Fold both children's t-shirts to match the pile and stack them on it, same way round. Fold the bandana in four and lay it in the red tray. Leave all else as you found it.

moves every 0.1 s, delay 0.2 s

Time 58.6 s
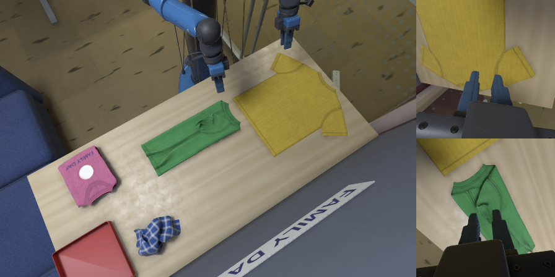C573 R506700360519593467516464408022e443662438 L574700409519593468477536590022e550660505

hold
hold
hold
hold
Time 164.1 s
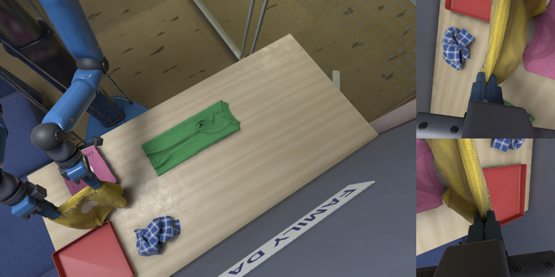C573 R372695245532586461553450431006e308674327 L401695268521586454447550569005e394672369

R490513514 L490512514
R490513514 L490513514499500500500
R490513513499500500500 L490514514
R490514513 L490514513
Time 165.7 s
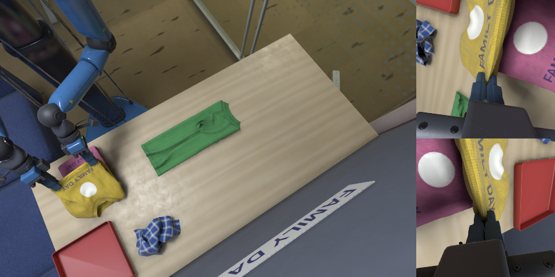C573 R355717269533585459552447433006e286670355 L384717291522585452448552568005e397674395

R492512511499500499500 L492512511499500499500
R492511510498500499500 L493511510498500499500
R492511510498500499500 L493511510
R493511510 L493511510499500499500
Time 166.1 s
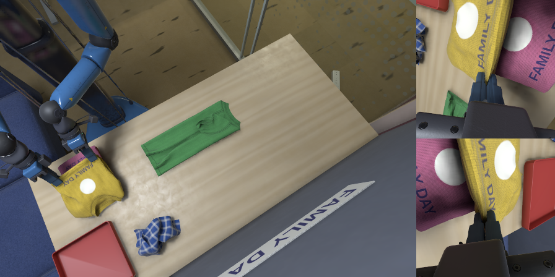C573 R352723273534584458551446433006e281668360 L381723296523584451448553567005e399674398

R493511509499500499500 L493511509499500499500
R494510508499500499500 L493510508498500499500
R494509508499500499500 L494508507
R494508507 L495507507
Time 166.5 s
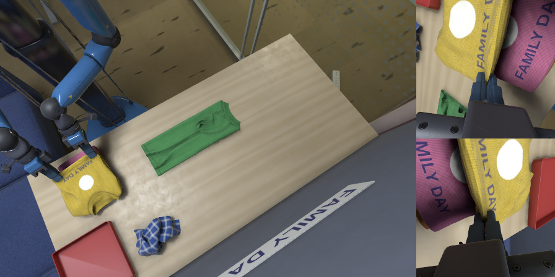C573 R348727277535583456550444435006e278666364 L378727300524583449449555566005e401674400

R494507507499500500500 L497505505
R496505506
R498504504499500500500
R499502501
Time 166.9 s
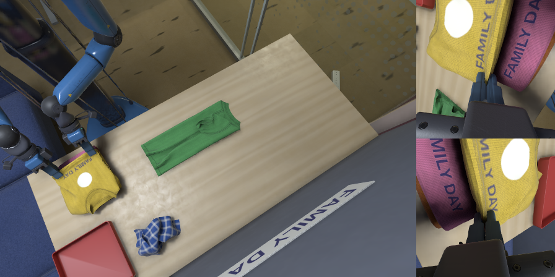C573 R346731281536582455550442435006e275664367 L376730303525582448450557565005e402673401

hold
hold
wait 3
R501501500 L501501501
hold
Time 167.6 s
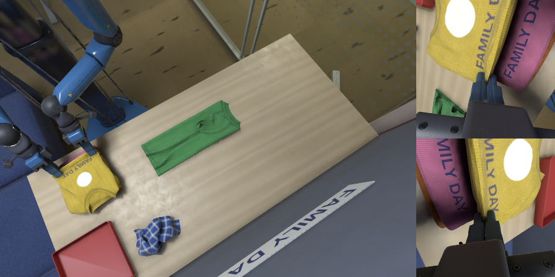C573 R345731282536581454550442436006e274663367 L376730303525582448449556565005e402673401

hold
L500500500499500499500
hold
hold
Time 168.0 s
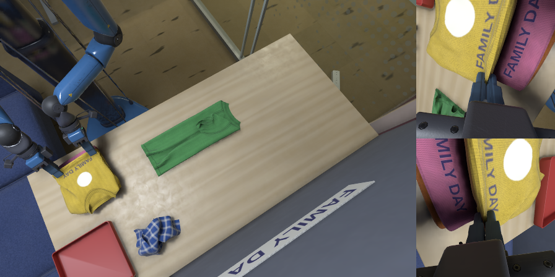C573 R346731281536581454550442436006e274663367 L376730303525582448450557565005e403673401

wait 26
R499501502501500500500 L499502501501500501500
R499501503502500501500 L499502503502500502500
R498502504503500501500 L498502504503500502500
R498502504503500502500 L498503505504500502500
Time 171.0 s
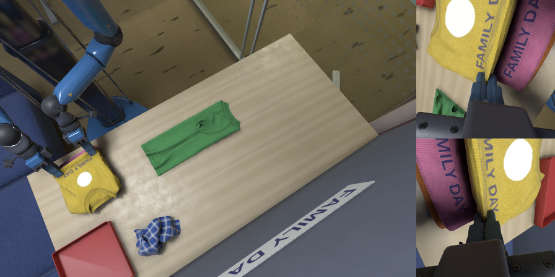C573 R345731282536581454550442436006e274663367 L376730303525582448450557565005e403673401

R498502504503500502500 L498503505504501503500
R498502504504500502500 L497503505504501503500
R498503505504500502500 L497504505505500503500
R497503505504500503500 L497504505505500503500
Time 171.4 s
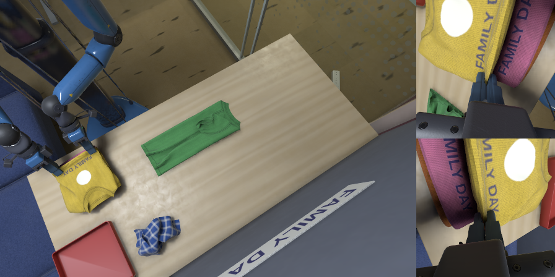C573 R345732284534585459551447433006e274664367 L375731305521585453448551569005e402673402

R497502505504500503500 L497504506505500503500
R498502505504500502500 L497503506504500503500
R498503505504500502500 L498503505504500503500
R498503504503500502500 L498503505504500502500
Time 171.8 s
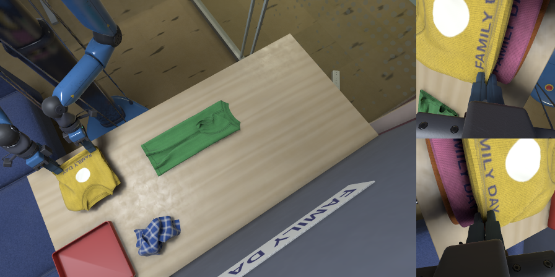C573 R343733286530588464553453430006e275664366 L373732307517590459446543572005e402673401

R499502503502500502500 L498503504504500502500
R499502503502500501500 L498503504
R499501502 L499502502502500501500
L500501501
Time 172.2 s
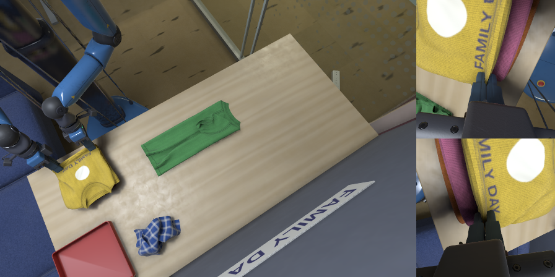C573 R343733288528591468554458427006e275664365 L372733309514592464445537575005e401674401

hold
hold
hold
R500502501 L500503501
R499504501 L499504502
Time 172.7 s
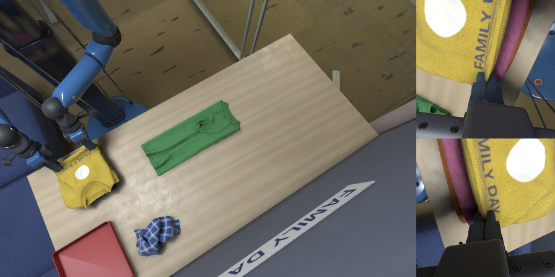C573 R342733288528591469554458427006e275664366 L372733310513593466445536575005e401674401

R498504501499500500500 L499504502
R499504502 L499504502
R499504502499500499500 L499504502
R499504501499500499520 L499504502500500500521
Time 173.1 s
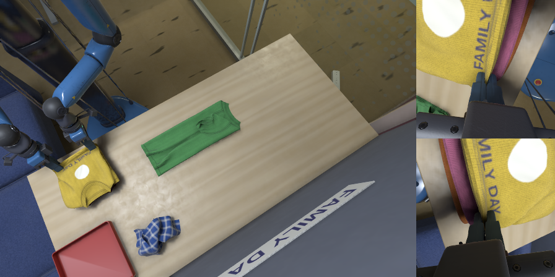C573 R342734288528591468554458427006e275664366 L372734310513593465444536575005e401674401

R499503501 L499504502
hold
hold
hold
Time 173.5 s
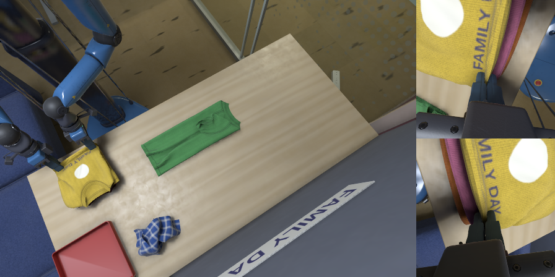C573 R342735289529590467554456428008e274664367 L372735311513593465445536575013e402673401

hold
hold
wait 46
R499499502 L499499502501500501500
R497497504501500501500 L497498504502500501500
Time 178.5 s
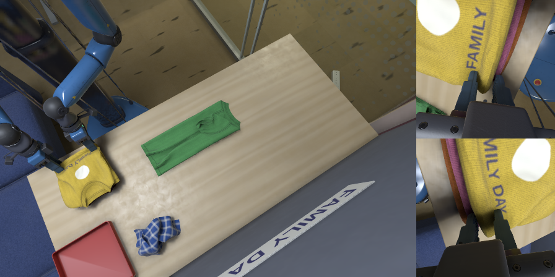C573 R342736289529590467554457428026e274664367 L372736311513593465444536575026e402673401

R496496505 L497496505502500501500
R497495505501500501500 L497495505502500502500
R497494504502500501500 L497494505503500502500
R497493503502500501500 L498493505503500502500
